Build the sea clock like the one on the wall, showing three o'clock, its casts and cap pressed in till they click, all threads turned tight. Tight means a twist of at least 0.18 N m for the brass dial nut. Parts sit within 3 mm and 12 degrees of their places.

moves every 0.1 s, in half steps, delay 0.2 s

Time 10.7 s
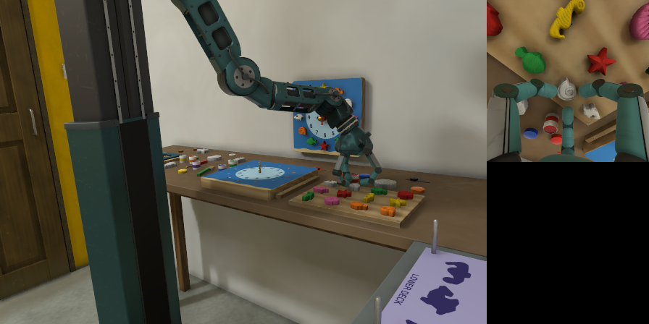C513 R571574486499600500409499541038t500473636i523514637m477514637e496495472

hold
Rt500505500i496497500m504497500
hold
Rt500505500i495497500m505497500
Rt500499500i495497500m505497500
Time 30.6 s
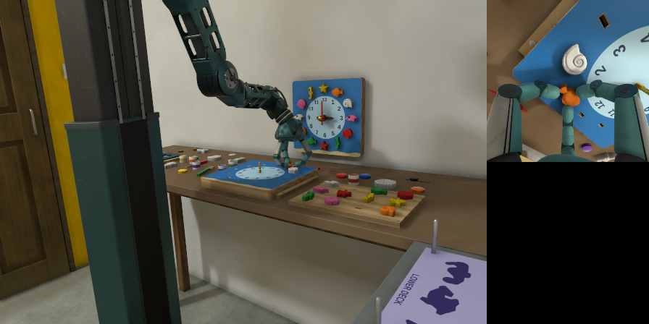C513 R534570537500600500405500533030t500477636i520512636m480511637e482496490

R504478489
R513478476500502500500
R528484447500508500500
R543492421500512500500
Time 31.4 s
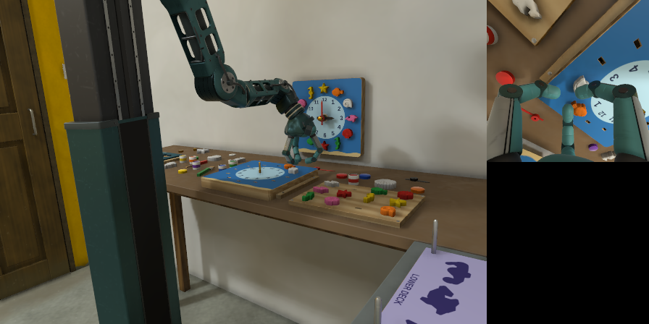C513 R542565522500600500408500539027t500478636i519511636m481511636e481498481

R556500399498514500500
R556502399500514498500
R556500401500514498500
R556500399500512498500
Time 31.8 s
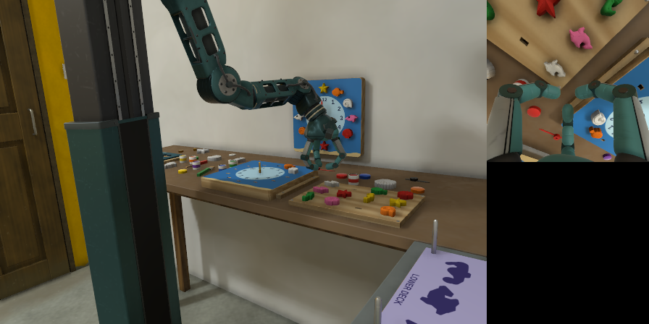C513 R554565501499600500412499548027t500478636i519511636m481511636e484499474

R556498401498512498500
R554500403498514500500
R550502414498512500500
R540508427500510500500
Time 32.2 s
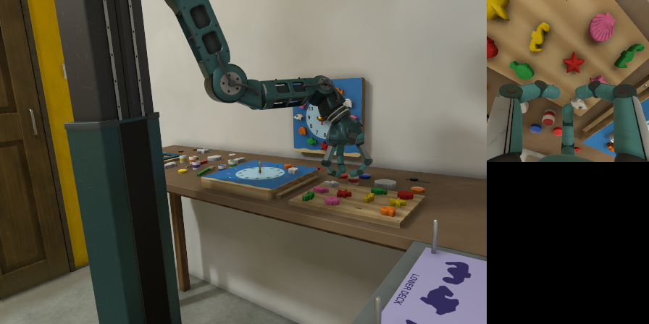C513 R566565480500600501417500556027t500478636i519511636m481511636e489499469

R526516456500506498500
R513520478
R503516493
R502508498
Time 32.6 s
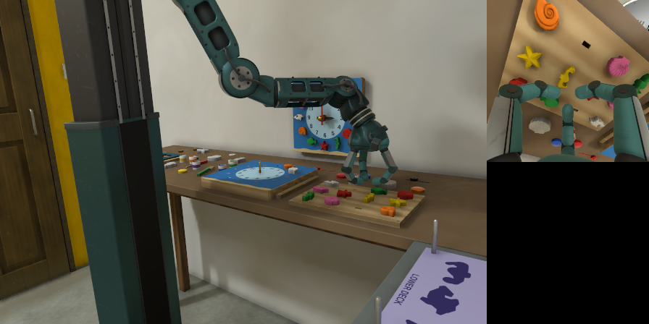C513 R574567465499600501421499562027t500478636i519511636m481511636e497496465

hold
hold
hold
hold
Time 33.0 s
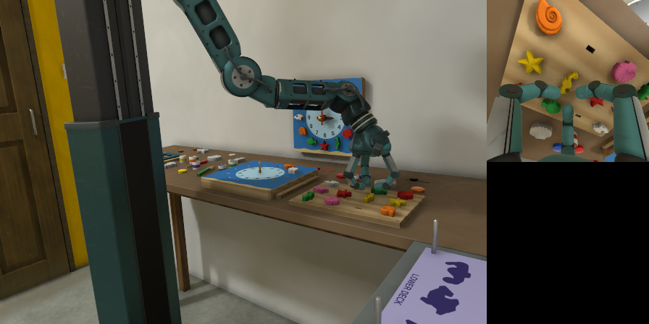C513 R575569464500600500421500562027t500478636i519511636m481511636e498495465

Re498510500
Re496522501
Re496526501
R500500500
hold
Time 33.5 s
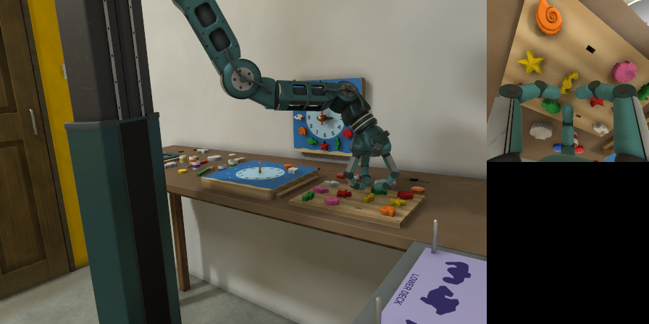C513 R575569464500600500421500562027t500478636i519511636m481511636e497498465

hold
R500512500
R500522500
R500526500
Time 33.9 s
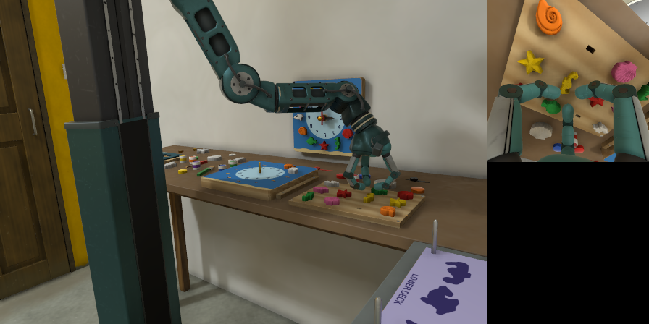C513 R575569464500600500421500562027t500478636i519511636m481511636e497499465

R502524500
hold
R500506500
hold
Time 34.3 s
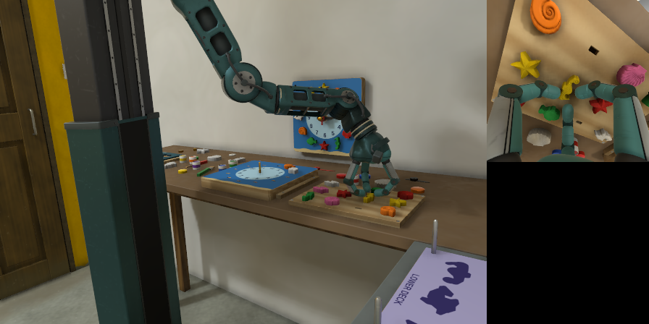C513 R575574464500600500421500562027t500478636i519511636m481511636e498499465

Rt500504500i496498500m504498500
hold
Rt500504500i496497500m504498500
Rt500504500i496497500m504498500
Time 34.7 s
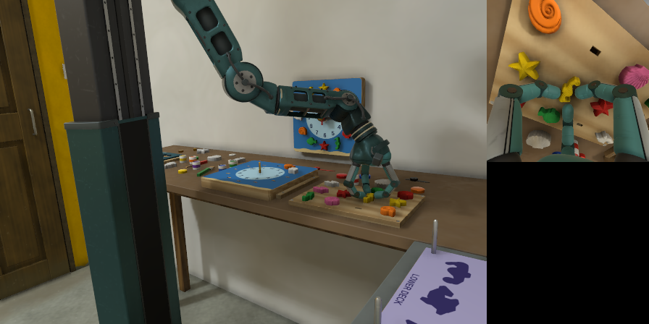C513 R575575464500600500421500562026t500479636i518510637m482511636e498499465

Rt500504500m504498500
Rt500500499i498499498m501499499
Rt500502497i493496494m504498496
Rt500505495i489494491m508496493
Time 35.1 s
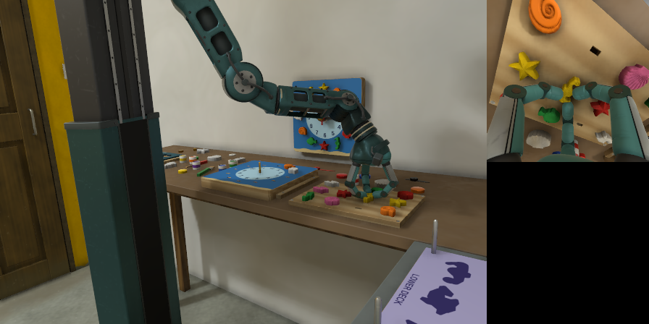C513 R575575464500600500421500562017t500483637i515509638m486508636e498499465

R500492500t500507496
R500478500
R497460505
R492442513m508496495
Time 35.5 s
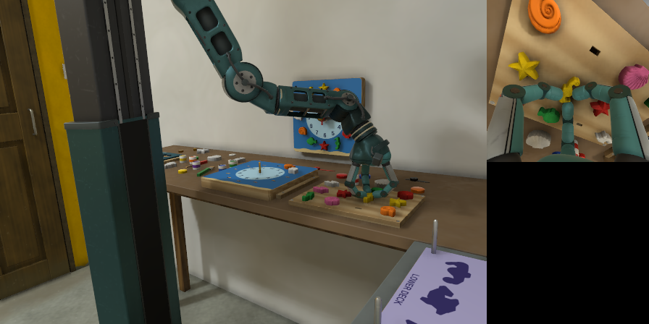C513 R575574464500600500421500562016t500482636i514508637m487508635e498499465

R479442534
R459462561500500502500
R445482581
R441494590
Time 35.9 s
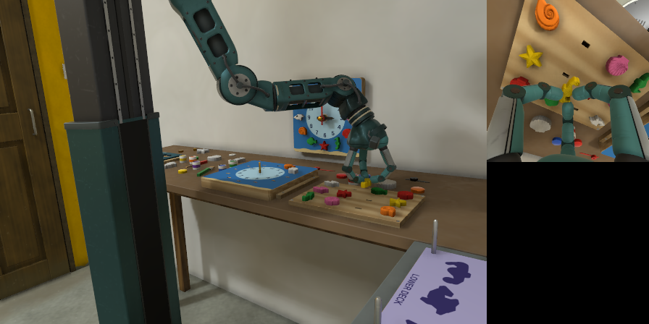C513 R573564468500600500421500562016t500483636i514508637m487508635e494500466

R439500592
R439500592
R439500590
R441500590
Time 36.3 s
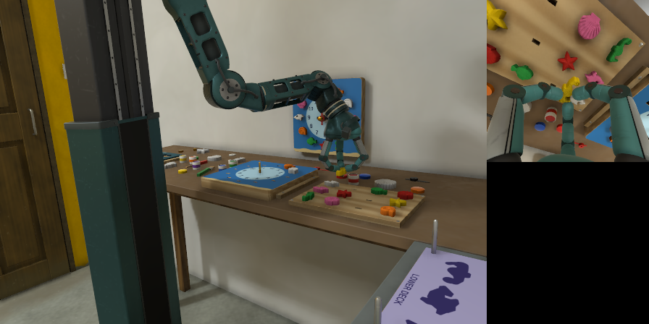C513 R561562485500600500421500562016t500483636i514508637m487508635e486503470

R439502590
R439502592500502502500
R441500592
R441500592
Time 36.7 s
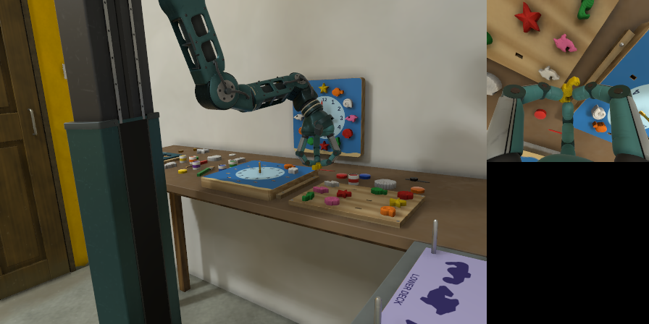C513 R548562504500600500421500562016t500483636i514508637m487508635e482503475

R439500592
R439498592
R439498590
R439500590
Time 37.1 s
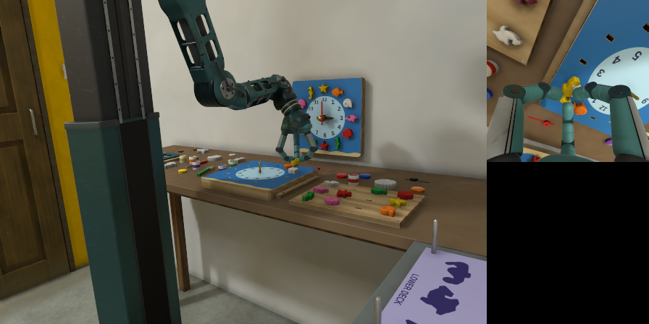C513 R535562523500600499422500563016t500483636i514508637m487508635e481501483

R441500590i489493492m507496496
R441500590
R447504581
R459508563
